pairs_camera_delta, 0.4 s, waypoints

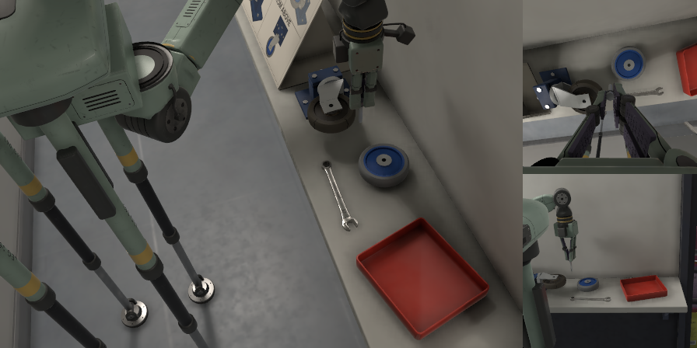R 184 -145 970, 13 60 79, 9 79 -61, 11. Camera 863, -13 -61 -78

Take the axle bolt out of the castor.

position x=+44 y=+57 z=-2 rotation rx=+3.6 ry=+18.6 rz=+23.8 grip=-5
